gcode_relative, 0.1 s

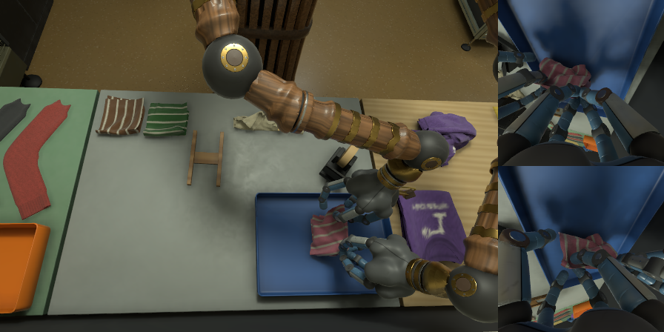R 686 191 86, 31 -30 -90, 66 -61 43, 55, tips 0 -75 179, 0 -15 170, -12 0 171, -52 0 179. L 778 191 109, -27 -31 -91, 69 60 -41, 1, tips 0 7 179, 11 0 179, -2 -13 180, -9 -2 181. Base. Camera 824 -112 800, -37 7 -93, 1 100 7

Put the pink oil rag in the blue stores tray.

T1 G91 G1 X-0.4 Y5.2 Z-1.5 A0.4 B0.0 C-0.1 S40.4
T2 G91 G1 X-0.6 Y5.0 Z-1.8 A0.6 B0.3 C0.0 S0.0
